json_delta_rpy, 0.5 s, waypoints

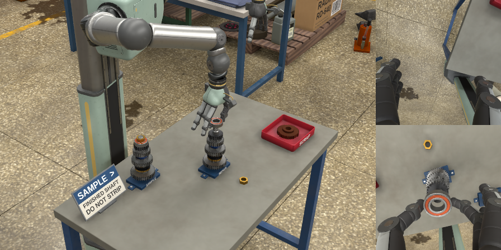R 527 -226 1034, 0 1 -100, -42 -91 0, 42, tips 0 -32 145, 23 78 145, 0 28 146, -23 83 143. L 453 402 1105, -1 0 -100, 0 -100 0, 126, tips 0 76 145, 23 -74 147, 0 -74 147, -23 -74 147. Base. Camera 1087 -1655 2048, -35 75 -56, 91 43 0

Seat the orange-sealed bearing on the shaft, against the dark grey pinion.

{"right": {"position": {"x": -1.0, "y": 0.1, "z": -15.3}, "rotation": {"roll": 0.1, "pitch": -0.2, "yaw": 0.3}, "grip": 0.22, "thumb": {"thumb_x": 0.0, "thumb_y": 20.3, "thumb_z": -5.7}, "index": {"index_x": 0.0, "index_y": -0.4, "index_z": 0.2}, "middle": {"middle_x": 0.0, "middle_y": -29.9, "middle_z": -10.9}, "ring": {"ring_x": 0.0, "ring_y": 4.8, "ring_z": -3.7}}, "left": {"position": {"x": -0.2, "y": 0.5, "z": -0.1}, "rotation": {"roll": 0.1, "pitch": -0.1, "yaw": 0.0}}, "base": {"forward": -0.6, "left": -0.5, "turn_left": 0.0}}
